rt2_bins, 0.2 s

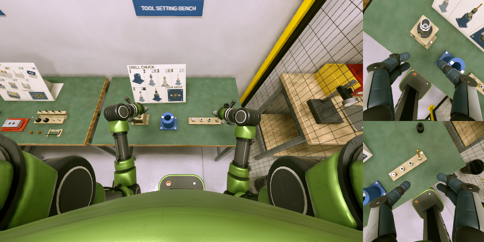R 453 -235 1126, 32 -18 -93, -47 -88 0, 53, tips 0 -36 146, 12 35 147, -12 35 147. L 483 252 1110, 30 20 -93, 56 -83 0, 53, tips 0 36 146, 12 -35 146, -12 -35 146. Base. Head 0 63. Camera 94 0 1809, 45 0 -89, 0 -100 0

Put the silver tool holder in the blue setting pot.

0 128 128 128 128 128 128 146 128 128 128 128 128 128 128 128 128 155 145 112 127 130 154 146 128 128 128 128 128 128 128 128 128 128 128 128 128 128
